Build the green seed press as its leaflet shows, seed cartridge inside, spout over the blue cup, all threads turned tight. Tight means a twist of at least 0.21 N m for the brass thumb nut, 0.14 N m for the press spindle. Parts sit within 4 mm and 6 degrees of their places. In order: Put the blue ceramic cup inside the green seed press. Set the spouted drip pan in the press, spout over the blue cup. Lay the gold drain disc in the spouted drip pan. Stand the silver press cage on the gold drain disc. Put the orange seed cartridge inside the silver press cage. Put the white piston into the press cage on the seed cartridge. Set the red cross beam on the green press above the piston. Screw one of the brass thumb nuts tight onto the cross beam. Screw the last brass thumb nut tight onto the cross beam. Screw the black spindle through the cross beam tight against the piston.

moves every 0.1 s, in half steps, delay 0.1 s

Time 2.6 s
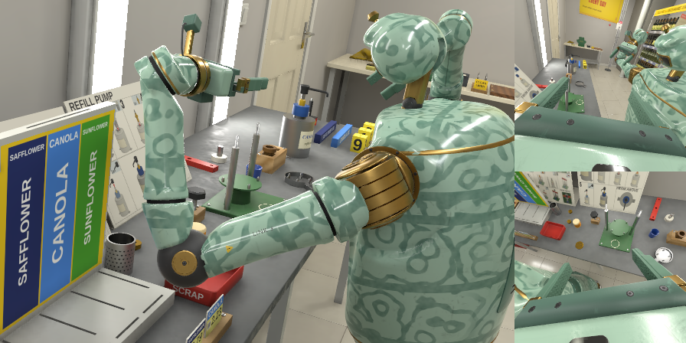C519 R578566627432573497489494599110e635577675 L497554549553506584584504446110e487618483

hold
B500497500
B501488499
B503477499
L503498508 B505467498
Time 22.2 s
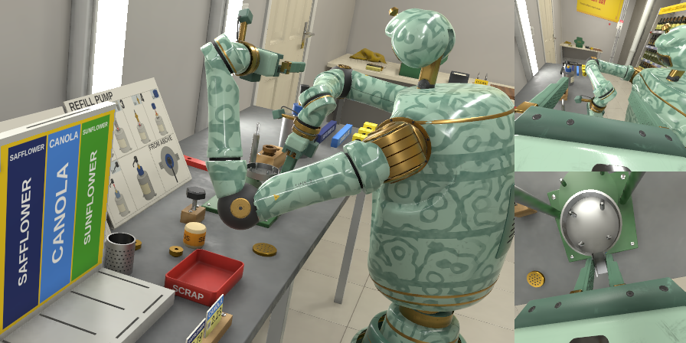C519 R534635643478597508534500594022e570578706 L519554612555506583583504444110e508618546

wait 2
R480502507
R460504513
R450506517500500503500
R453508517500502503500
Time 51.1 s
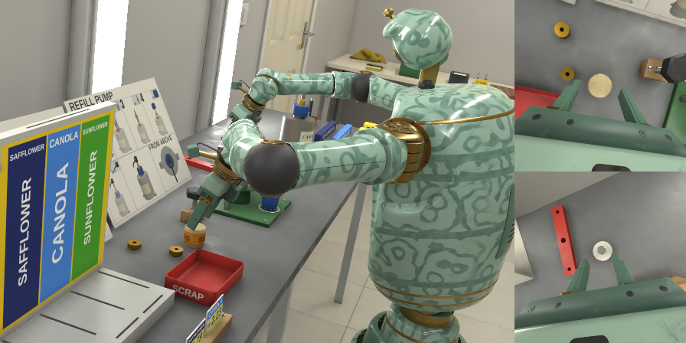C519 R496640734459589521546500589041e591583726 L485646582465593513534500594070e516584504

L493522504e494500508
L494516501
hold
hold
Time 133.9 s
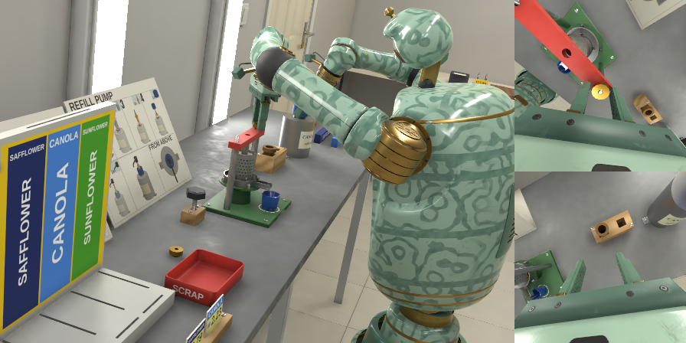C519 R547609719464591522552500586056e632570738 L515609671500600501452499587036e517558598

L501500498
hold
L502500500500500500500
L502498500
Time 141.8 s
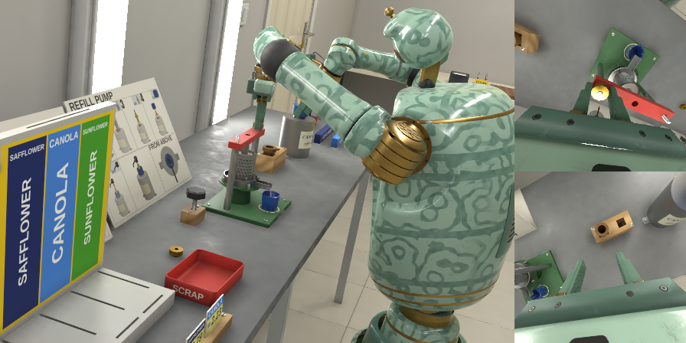C519 R547609720464591522552500586056e632570738 L515609671499600501480501402030e519553597

L501500498500552500500
L500500498500552500500
L500500498500550500500
L500498498500548500500
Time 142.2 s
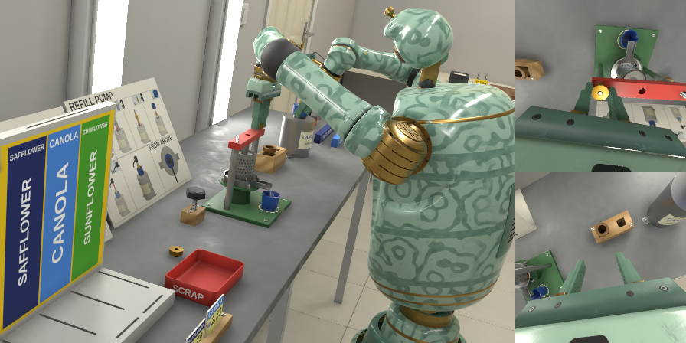C519 R547609719463591522552500586056e632570738 L515609671499600501445500416029e519553597

L501498498500532500500
hold
hold
L501500498498492500510
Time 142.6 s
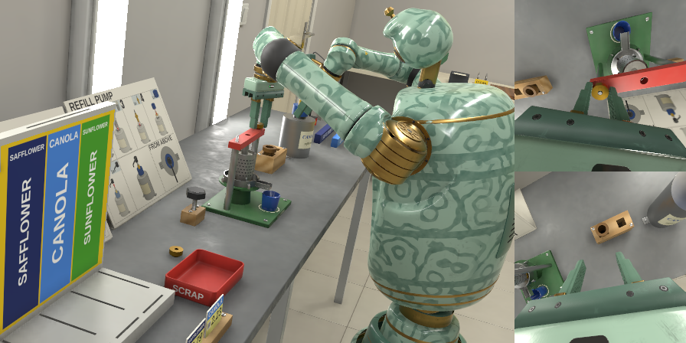C519 R547609720464591522552500586056e632570738 L515609671499600501431500428029e519553597

L501500498498476500508
L500498500500442500500
L500498500500408500500
L500500500500392500500
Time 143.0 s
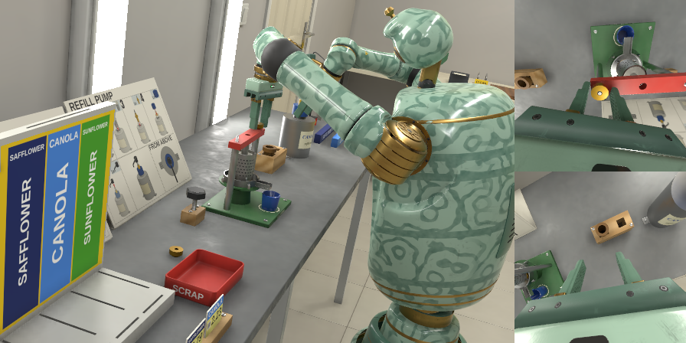C519 R547609719464591522552500586056e632570738 L515609670499600500457500410037e519553598

L502500500500388500500
L501498498500386500500
L500498498500386500500
L500498500500388500500
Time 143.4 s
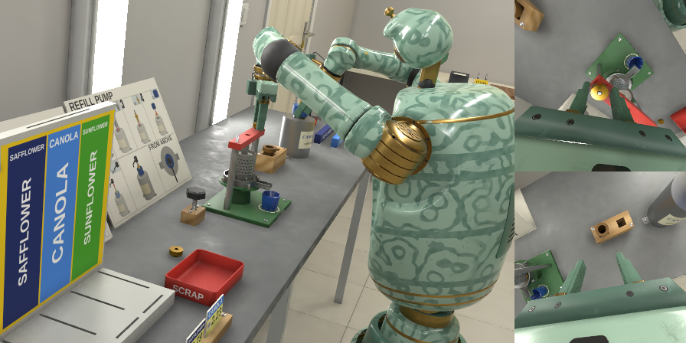C519 R547609719464591522552500586056e632570738 L515609670500600500538500408037e519554598

L502498500500388502500
L502498500500386502500e495508497
L500498500500392500500
L500500498500418500500
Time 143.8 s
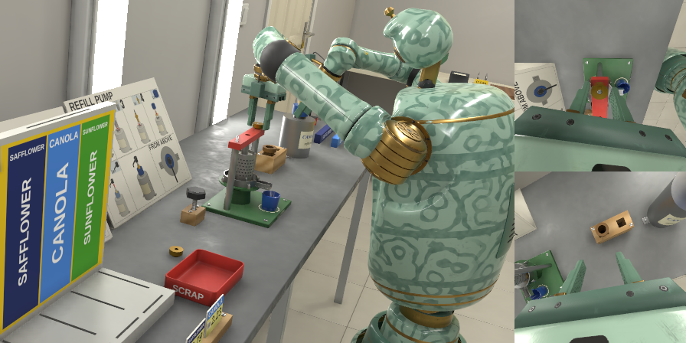C519 R547609719464591522552500586056e632570738 L515609670500600501594501466037e518555597

L502500500500446500500
L502498500500460500500
L502498500500464500500
L500500498500464500500
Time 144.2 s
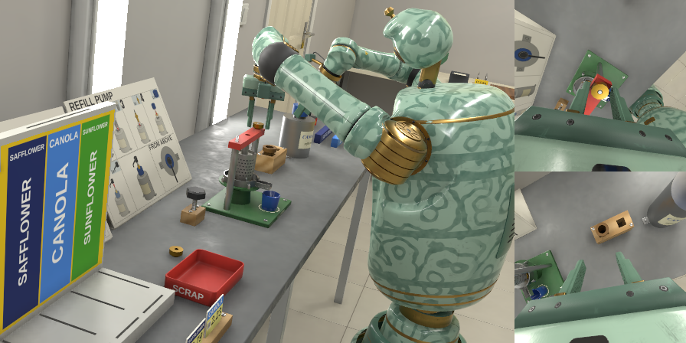C519 R547609719464591522552500586056e632570738 L515609670500600501600500507037e518555597

L500500498500462500500
L502498500500464502500
L502498500500464502500
L502498500500464500500
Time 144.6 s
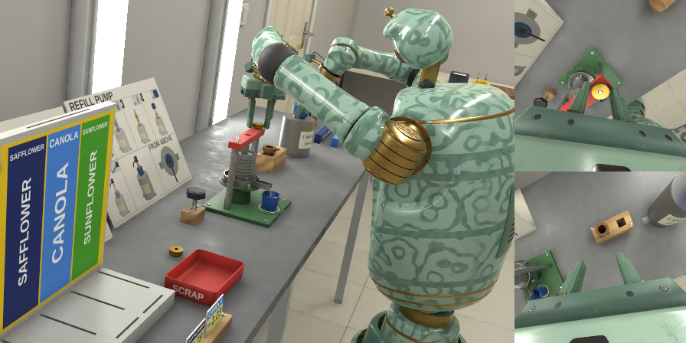C519 R547609719464591522552500586056e632570738 L515609670499600501594500534037e518555597

L500500498500464500500
L500500498500462500500
L502498500500458500500
L502498500500432500500
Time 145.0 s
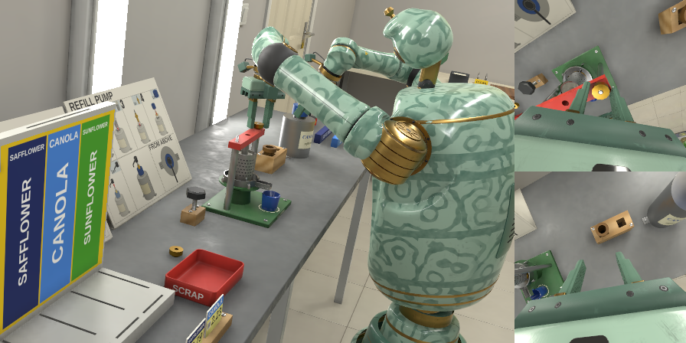C519 R547609719464591522552500586056e632570738 L515609670499600501581500559037e518556597

L502498500500404500500
L500500500500390500500
L500500498500388500500
L501500498498388500500
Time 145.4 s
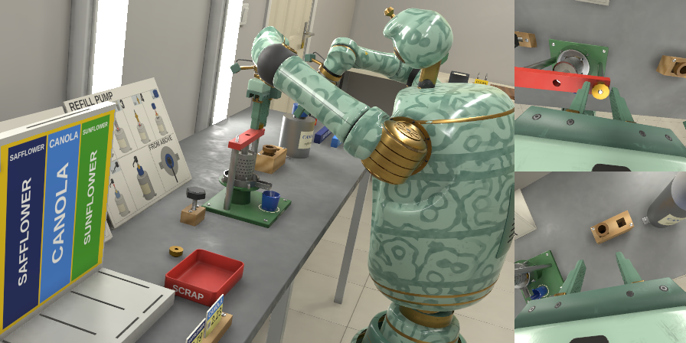C519 R547609719464591522552500586056e632570738 L515609671499600501523499597037e517556597

L502498500498388500500
L502498500500388500500
L500498500500396500500
L500500498500434500500
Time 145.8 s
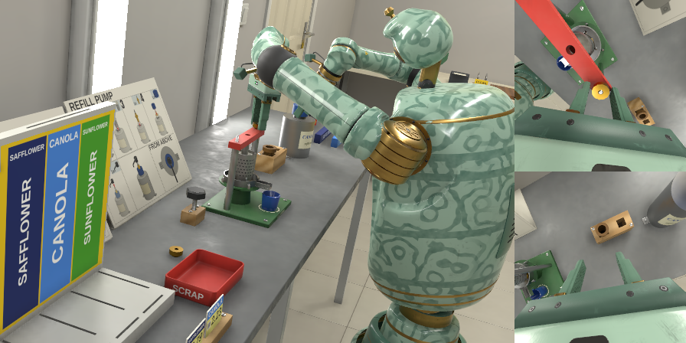C519 R547609720464591522552500586056e632570738 L515609670499600501443499582037e517557597

hold
L502498500
hold
L502498500500502500484
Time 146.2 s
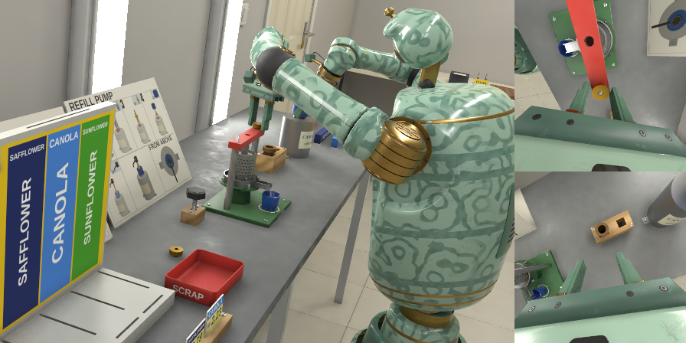C519 R547609719464591522552500586056e632570738 L515609670499600501428499570037e517558597

L500500500500506500500
L501500498500514500500
L501500498500530500500
L501500498500542500500
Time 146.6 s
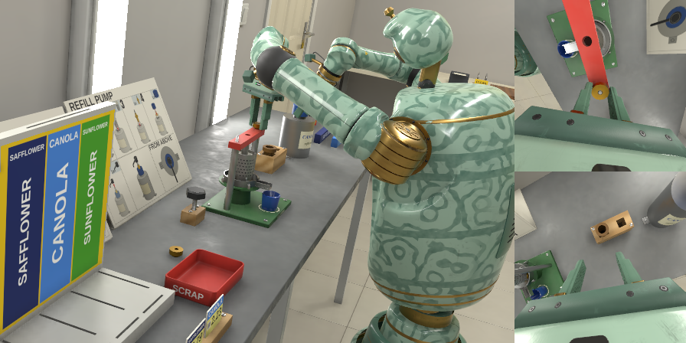C519 R547609719464591522552500586056e632570738 L515609671499600501434499575029e517557597

L502498500500536500500
L504498499500526500500
L504498499500518500500
L501498498500516500490
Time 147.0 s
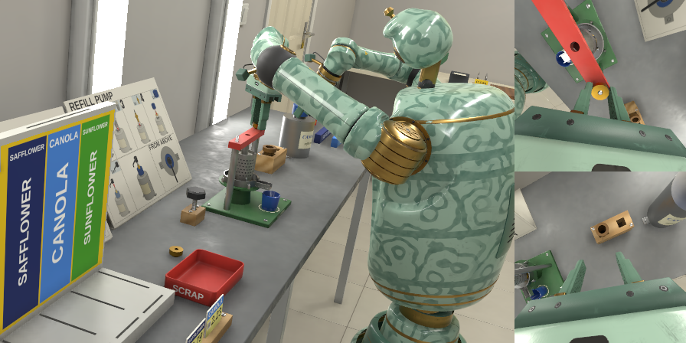C519 R547609720464591522552500586056e632570738 L515609671499600501453499588029e517557597

L501498498500516500500
L501498498500520500500
L501498498500532500500
L501498498500542500500
